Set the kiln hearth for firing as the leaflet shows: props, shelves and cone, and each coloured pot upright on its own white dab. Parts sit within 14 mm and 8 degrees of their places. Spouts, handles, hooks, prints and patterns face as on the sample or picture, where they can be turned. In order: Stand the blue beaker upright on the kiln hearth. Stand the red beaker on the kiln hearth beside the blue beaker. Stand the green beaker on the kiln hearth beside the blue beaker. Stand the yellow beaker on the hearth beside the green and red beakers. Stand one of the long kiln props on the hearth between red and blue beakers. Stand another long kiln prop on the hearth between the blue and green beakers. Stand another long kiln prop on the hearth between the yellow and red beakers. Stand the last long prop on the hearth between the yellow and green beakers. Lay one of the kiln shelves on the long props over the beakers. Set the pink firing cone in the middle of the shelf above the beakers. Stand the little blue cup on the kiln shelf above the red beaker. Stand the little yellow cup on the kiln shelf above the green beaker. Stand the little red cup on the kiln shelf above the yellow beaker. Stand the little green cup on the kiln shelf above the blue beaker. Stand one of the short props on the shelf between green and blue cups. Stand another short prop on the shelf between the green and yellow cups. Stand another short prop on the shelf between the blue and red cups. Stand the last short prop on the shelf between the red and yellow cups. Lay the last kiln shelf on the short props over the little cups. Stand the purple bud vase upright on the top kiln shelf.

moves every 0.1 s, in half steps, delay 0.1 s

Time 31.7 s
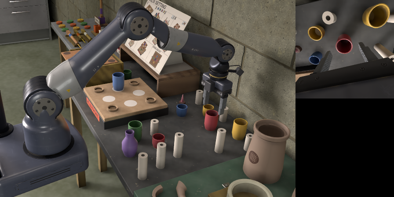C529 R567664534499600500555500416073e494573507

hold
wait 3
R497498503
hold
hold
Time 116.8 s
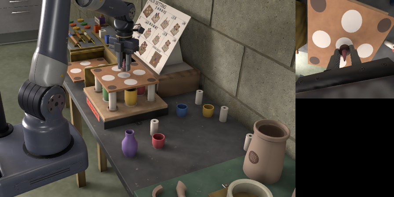C529 R481643571500600500586500449027e442543509

hold
R500500497
R502510499
R502518499
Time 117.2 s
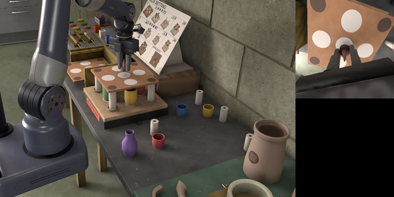C529 R481643571500600500586500449027e442543509

R500520500
R499520498
R499516498
R500508497500500500518
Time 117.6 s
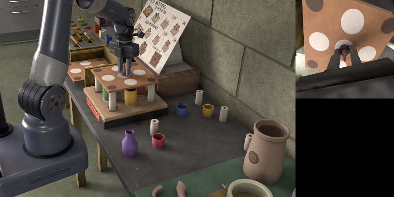C529 R481648571500600500586500449027e443544512

R500504497
hold
hold
hold
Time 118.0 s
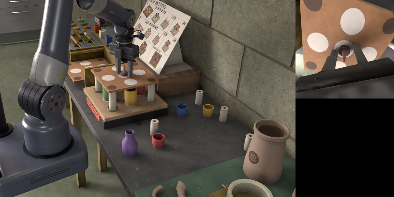C529 R481649571500600500586500449045e443544512

hold
R500478500
R502452499500500500523
R509426495
R524414491500502500500
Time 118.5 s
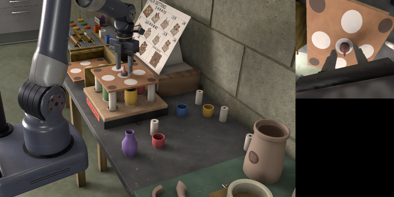C529 R481642571500600500586500449050e442543510

R550426488500504500500
R576450482500506500500
R593484475500508500500
R601508474500508500500
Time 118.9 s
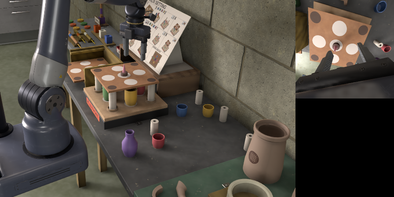C529 R494628568500600500584501446068e443542506

R602526476499508498500
R599540476499508498500
R593550475500508500500
R592556476502508499500
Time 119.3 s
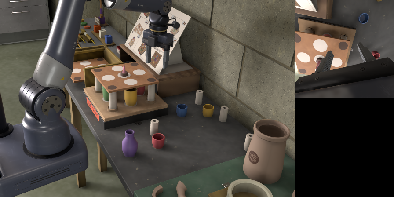C529 R516635563499600500580500441068e455547510

R584562480500508497500
R577570481499508498500
R569580483500508500500
R557588484502508499500
